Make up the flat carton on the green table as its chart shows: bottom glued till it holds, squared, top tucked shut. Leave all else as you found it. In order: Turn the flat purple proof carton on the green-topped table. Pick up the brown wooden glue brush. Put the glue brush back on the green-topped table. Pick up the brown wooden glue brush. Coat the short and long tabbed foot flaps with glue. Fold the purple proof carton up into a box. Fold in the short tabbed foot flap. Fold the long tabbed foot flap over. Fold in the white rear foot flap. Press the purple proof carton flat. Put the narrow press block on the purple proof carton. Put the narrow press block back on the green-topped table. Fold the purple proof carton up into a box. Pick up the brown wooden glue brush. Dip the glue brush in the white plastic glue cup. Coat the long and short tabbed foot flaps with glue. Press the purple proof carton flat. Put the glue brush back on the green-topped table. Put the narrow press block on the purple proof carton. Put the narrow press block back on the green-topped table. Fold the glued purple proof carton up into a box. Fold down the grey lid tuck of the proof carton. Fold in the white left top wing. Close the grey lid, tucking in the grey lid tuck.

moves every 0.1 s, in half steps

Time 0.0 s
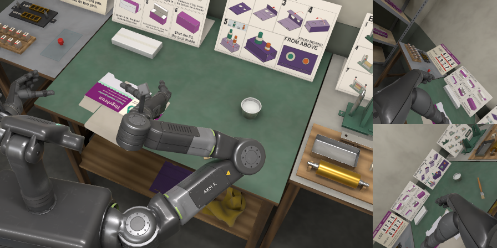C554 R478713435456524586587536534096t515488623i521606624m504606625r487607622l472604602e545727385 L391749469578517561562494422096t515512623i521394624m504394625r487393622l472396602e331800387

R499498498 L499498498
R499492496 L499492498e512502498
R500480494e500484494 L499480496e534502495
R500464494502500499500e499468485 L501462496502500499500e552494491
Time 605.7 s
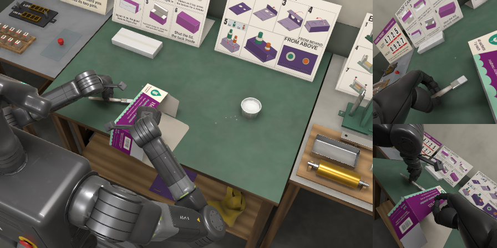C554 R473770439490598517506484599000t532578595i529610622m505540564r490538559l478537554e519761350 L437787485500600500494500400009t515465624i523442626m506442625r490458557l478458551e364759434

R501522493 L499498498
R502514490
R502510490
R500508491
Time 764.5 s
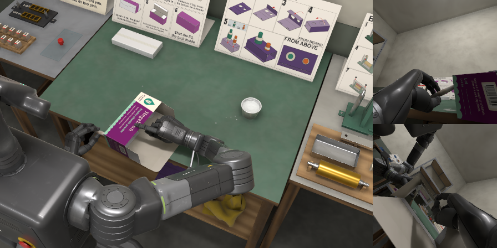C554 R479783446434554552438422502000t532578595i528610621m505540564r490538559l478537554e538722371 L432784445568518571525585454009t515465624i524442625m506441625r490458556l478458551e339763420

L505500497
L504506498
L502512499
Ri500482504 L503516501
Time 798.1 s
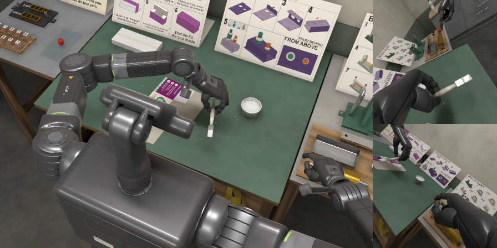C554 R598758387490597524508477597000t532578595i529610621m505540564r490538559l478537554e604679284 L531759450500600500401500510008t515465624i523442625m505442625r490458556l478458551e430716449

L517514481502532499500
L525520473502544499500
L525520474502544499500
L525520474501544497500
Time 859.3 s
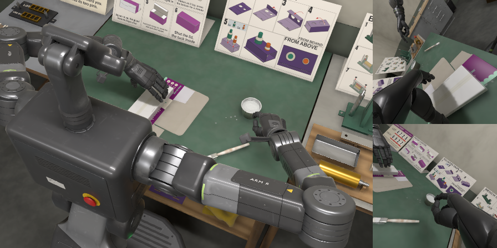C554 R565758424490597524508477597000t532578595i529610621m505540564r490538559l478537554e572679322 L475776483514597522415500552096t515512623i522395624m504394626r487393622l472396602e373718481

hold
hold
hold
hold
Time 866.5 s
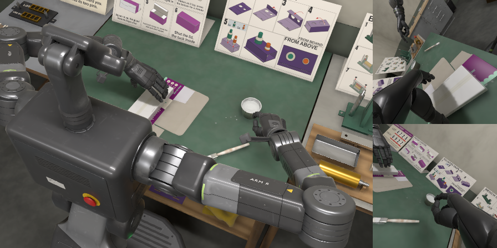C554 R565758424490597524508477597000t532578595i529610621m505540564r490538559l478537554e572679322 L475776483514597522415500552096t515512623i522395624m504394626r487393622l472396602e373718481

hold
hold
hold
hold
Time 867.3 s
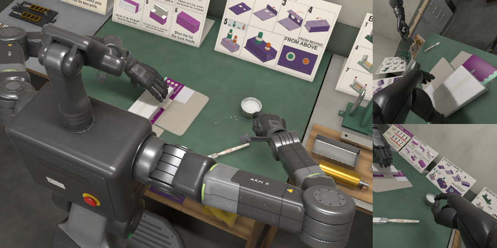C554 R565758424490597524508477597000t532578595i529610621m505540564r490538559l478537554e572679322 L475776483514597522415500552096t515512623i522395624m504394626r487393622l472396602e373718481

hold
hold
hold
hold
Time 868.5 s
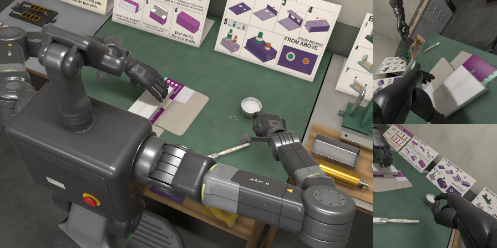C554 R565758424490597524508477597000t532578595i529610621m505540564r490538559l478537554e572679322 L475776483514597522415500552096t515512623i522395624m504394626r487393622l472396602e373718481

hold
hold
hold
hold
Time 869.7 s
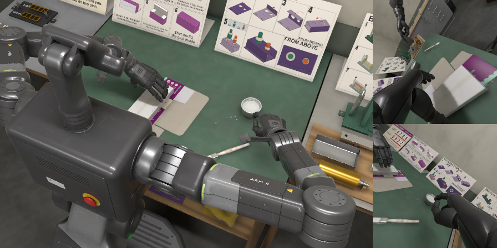C554 R565758424490597524508477597000t532578595i529610621m505540564r490538559l478537554e572679322 L475776483514597522415500552096t515512623i522395624m504394626r487393622l472396602e373718481

hold
hold
hold
hold
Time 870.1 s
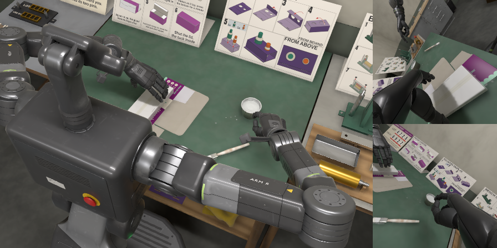C554 R565758424490597524508477597000t532578595i529610621m505540564r490538559l478537554e572679322 L475776483514597522415500552096t515512623i522395624m504394626r487393622l472396602e373718481

hold
hold
hold
hold
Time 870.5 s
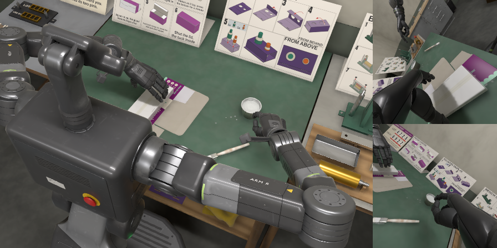C554 R565758424490597524508477597000t532578595i529610621m505540564r490538559l478537554e572679322 L475776483514597522415500552096t515512623i522395624m504394626r487393622l472396602e373718481

hold
hold
hold
hold
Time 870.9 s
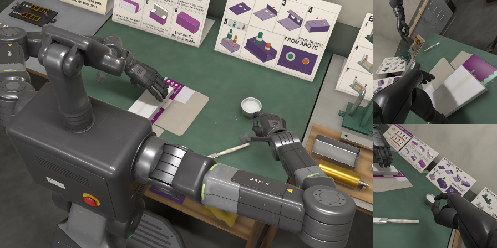C554 R565758424490597524508477597000t532578595i529610621m505540564r490538559l478537554e572679322 L475776483514597522415500552096t515512623i522395624m504394626r487393622l472396602e373718481

hold
hold
hold
hold
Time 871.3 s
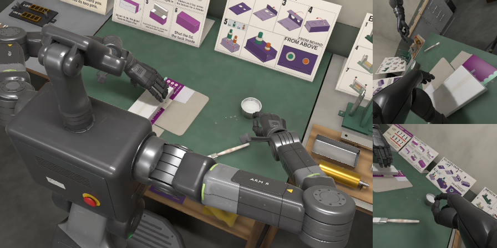C554 R565758424490597524508477597000t532578595i529610621m505540564r490538559l478537554e572679322 L475776483514597522415500552096t515512623i522395624m504394626r487393622l472396602e373718481

hold
hold
hold
hold
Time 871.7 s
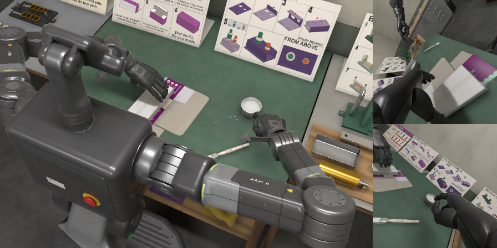C554 R565758424490597524508477597000t532578595i529610621m505540564r490538559l478537554e572679322 L475776483514597522415500552096t515512623i522395624m504394626r487393622l472396602e373718481

hold
hold
hold
hold
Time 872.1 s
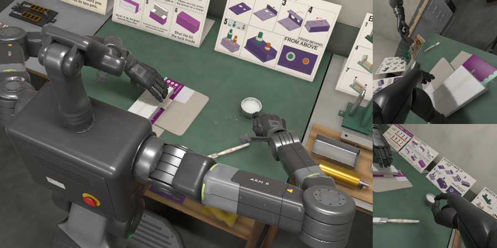C554 R565758424490597524508477597000t532578595i529610621m505540564r490538559l478537554e572679322 L475776483514597522415500552096t515512623i522395624m504394626r487393622l472396602e373718481

hold
hold
hold
hold
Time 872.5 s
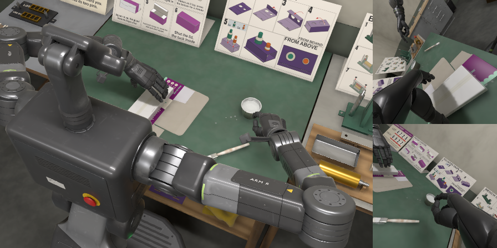C554 R565758424490597524508477597000t532578595i529610621m505540564r490538559l478537554e572679322 L475776483514597522415500552096t515512623i522395624m504394626r487393622l472396602e373718481

hold
hold
hold
hold
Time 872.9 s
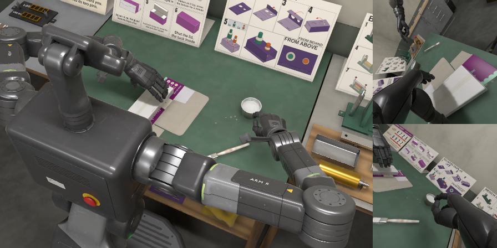C554 R565758424490597524508477597000t532578595i529610621m505540564r490538559l478537554e572679322 L475776483514597522415500552096t515512623i522395624m504394626r487393622l472396602e373718481

hold
hold
hold
hold
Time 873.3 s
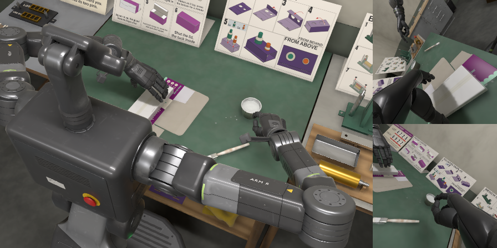C554 R565758424490597524508477597000t532578595i529610621m505540564r490538559l478537554e572679322 L475776483514597522415500552096t515512623i522395624m504394626r487393622l472396602e373718481

hold
hold
hold
hold
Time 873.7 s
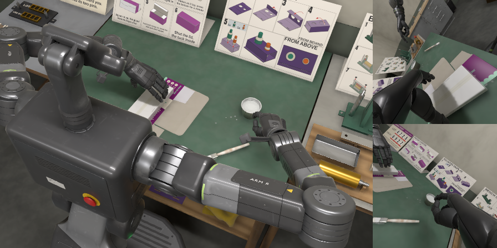C554 R565758424490597524508477597000t532578595i529610621m505540564r490538559l478537554e572679322 L475776483514597522415500552096t515512623i522395624m504394626r487393622l472396602e373718481

hold
hold
hold
hold
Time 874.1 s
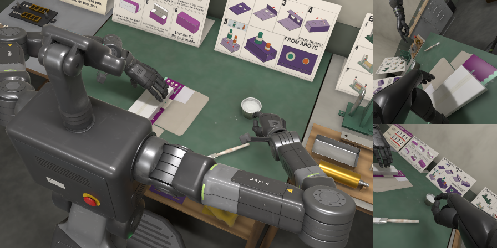C554 R565758424490597524508477597000t532578595i529610621m505540564r490538559l478537554e572679322 L475776483514597522415500552096t515512623i522395624m504394626r487393622l472396602e373718481

hold
hold
hold
hold
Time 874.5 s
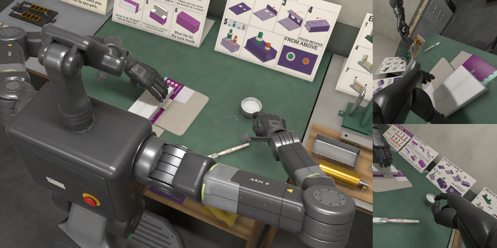C554 R565758424490597524508477597000t532578595i529610621m505540564r490538559l478537554e572679322 L475776483514597522415500552096t515512623i522395624m504394626r487393622l472396602e373718481

hold
hold
hold
hold
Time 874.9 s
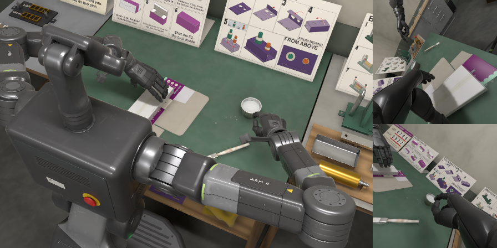C554 R565758424490597524508477597000t532578595i529610621m505540564r490538559l478537554e572679322 L475776483514597522415500552096t515512623i522395624m504394626r487393622l472396602e373718481

hold
hold
hold
hold
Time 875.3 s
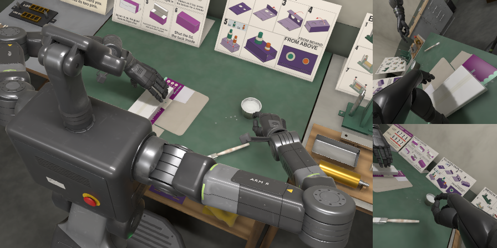C554 R565758424490597524508477597000t532578595i529610621m505540564r490538559l478537554e572679322 L475776483514597522415500552096t515512623i522395624m504394626r487393622l472396602e373718481

hold
hold
hold
hold
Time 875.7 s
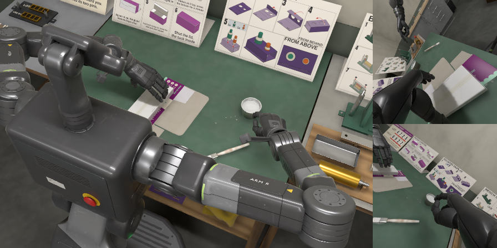C554 R565758424490597524508477597000t532578595i529610621m505540564r490538559l478537554e572679322 L475776483514597522415500552096t515512623i522395624m504394626r487393622l472396602e373718481

hold
hold
hold
hold
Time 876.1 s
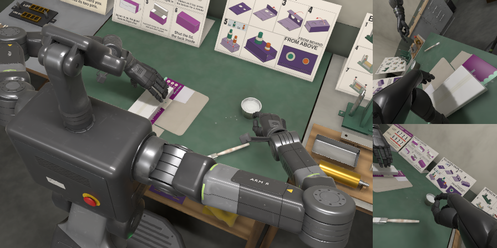C554 R565758424490597524508477597000t532578595i529610621m505540564r490538559l478537554e572679322 L475776483514597522415500552096t515512623i522395624m504394626r487393622l472396602e373718481

hold
hold
hold
hold
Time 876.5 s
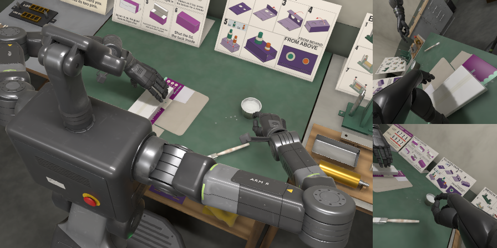C554 R565758424490597524508477597000t532578595i529610621m505540564r490538559l478537554e572679322 L475776483514597522415500552096t515512623i522395624m504394626r487393622l472396602e373718481

hold
hold
hold
hold
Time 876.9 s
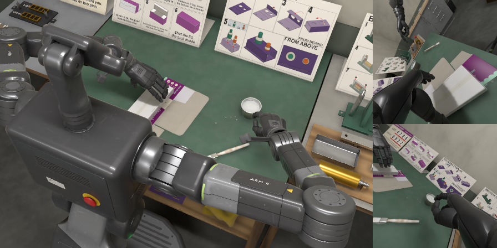C554 R565758424490597524508477597000t532578595i529610621m505540564r490538559l478537554e572679322 L475776483514597522415500552096t515512623i522395624m504394626r487393622l472396602e373718481

hold
hold
hold
hold
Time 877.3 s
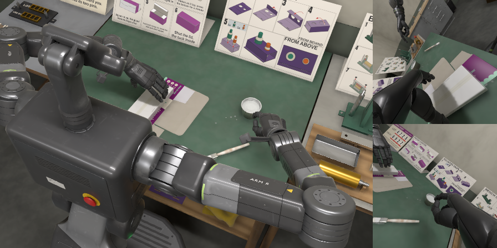C554 R565758424490597524508477597000t532578595i529610621m505540564r490538559l478537554e572679322 L475776483514597522415500552096t515512623i522395624m504394626r487393622l472396602e373718481

hold
hold
hold
hold
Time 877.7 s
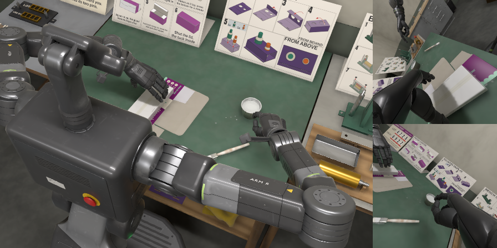C554 R565758424490597524508477597000t532578595i529610621m505540564r490538559l478537554e572679322 L475776483514597522415500552096t515512623i522395624m504394626r487393622l472396602e373718481

hold
hold
hold
hold
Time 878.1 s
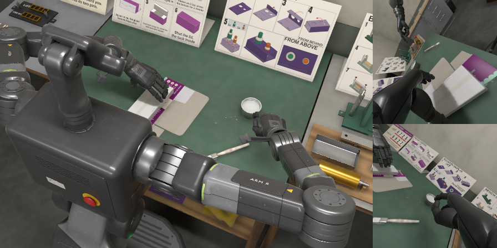C554 R565758424490597524508477597000t532578595i529610621m505540564r490538559l478537554e572679322 L475776483514597522415500552096t515512623i522395624m504394626r487393622l472396602e373718481

hold
hold
hold
hold
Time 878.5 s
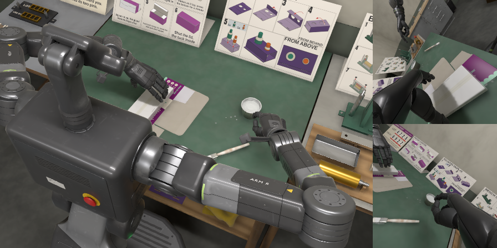C554 R565758424490597524508477597000t532578595i529610621m505540564r490538559l478537554e572679322 L475776483514597522415500552096t515512623i522395624m504394626r487393622l472396602e373718481

hold
hold
hold
hold
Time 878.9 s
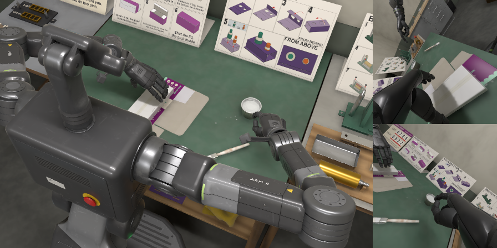C554 R565758424490597524508477597000t532578595i529610621m505540564r490538559l478537554e572679322 L475776483514597522415500552096t515512623i522395624m504394626r487393622l472396602e373718481

hold
hold
hold
hold
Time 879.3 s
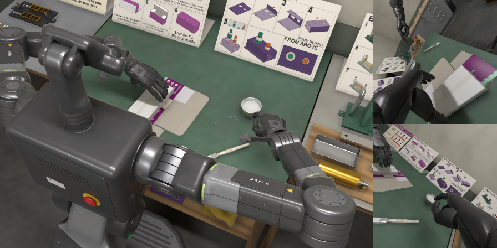C554 R565758424490597524508477597000t532578595i529610621m505540564r490538559l478537554e572679322 L475776483514597522415500552096t515512623i522395624m504394626r487393622l472396602e373718481

hold
hold
hold
hold
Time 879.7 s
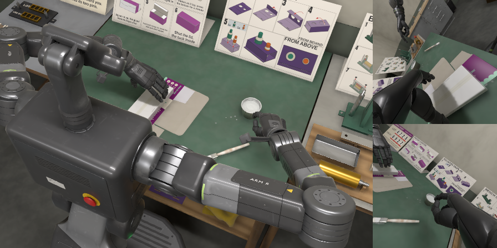C554 R565758424490597524508477597000t532578595i529610621m505540564r490538559l478537554e572679322 L475776483514597522415500552096t515512623i522395624m504394626r487393622l472396602e373718481

hold
hold
hold
hold
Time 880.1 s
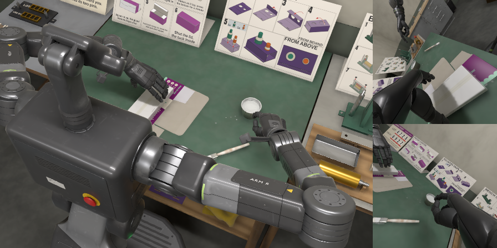C554 R565758424490597524508477597000t532578595i529610621m505540564r490538559l478537554e572679322 L475776483514597522415500552096t515512623i522395624m504394626r487393622l472396602e373718481

hold
hold
hold
hold
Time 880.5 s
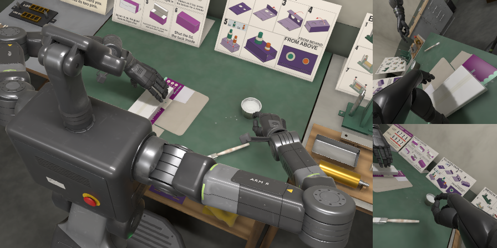C554 R565758424490597524508477597000t532578595i529610621m505540564r490538559l478537554e572679322 L475776483514597522415500552096t515512623i522395624m504394626r487393622l472396602e373718481

hold
hold
hold
hold
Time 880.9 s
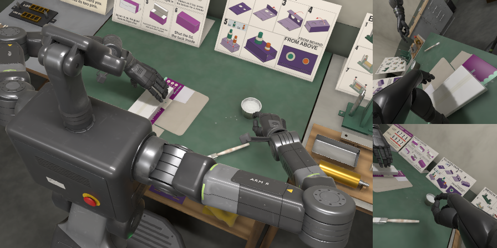C554 R565758424490597524508477597000t532578595i529610621m505540564r490538559l478537554e572679322 L475776483514597522415500552096t515512623i522395624m504394626r487393622l472396602e373718481

hold
hold
hold
hold
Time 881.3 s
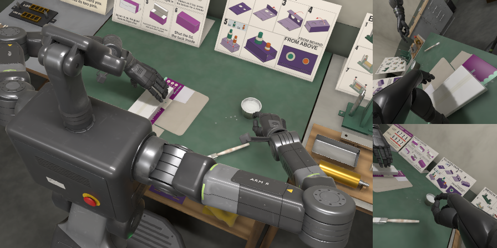C554 R565758424490597524508477597000t532578595i529610621m505540564r490538559l478537554e572679322 L475776483514597522415500552096t515512623i522395624m504394626r487393622l472396602e373718481

hold
hold
hold
hold
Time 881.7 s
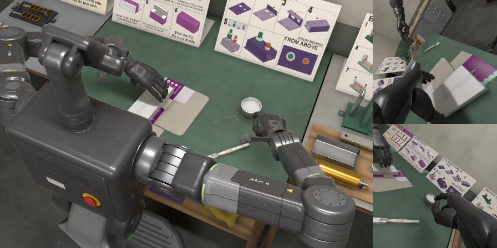C554 R565758424490597524508477597000t532578595i529610621m505540564r490538559l478537554e572679322 L475776483514597522415500552096t515512623i522395624m504394626r487393622l472396602e373718481

hold
hold
hold
hold
